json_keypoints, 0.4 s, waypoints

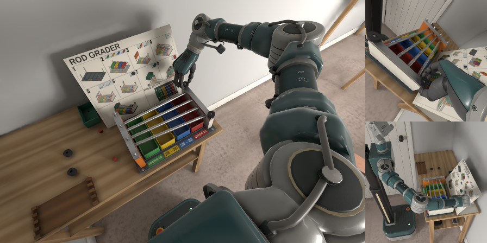R 540 -323 108, 0 0 -100, -18 98 0, 30, tips 16 26 124, 25 71 125, 7 71 125, -10 42 56, -22 42 51. Base. Head -32 59. Camera 112 -41 626, 44 -27 -86, -53 -85 0
{"arm": {"points": [539.8, -323.2, 228.4, 544.7, -347.8, 108.4, 535.6, -298.6, 108.4], "thumb": [15.9, 25.6, 124.2], "index": [24.5, 70.6, 125.5], "middle": [6.9, 70.5, 125.1], "ring": [-10.2, 41.7, 56.1], "little": [-22.2, 41.9, 50.9]}, "base": [0.0, 0.0, 0.000], "head": [-0.559, 1.022]}

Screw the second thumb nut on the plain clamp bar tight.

{"arm": {"points": [541.3, -321.6, 228.5, 565.5, -334.6, 108.6, 517.7, -309.3, 108.5], "thumb": [15.6, 23.0, 124.3], "index": [23.5, 71.4, 125.5], "middle": [6.0, 71.5, 125.1], "ring": [-10.1, 40.4, 63.7], "little": [-21.4, 39.8, 57.5]}, "base": [-0.1, 0.0, 0.000]}
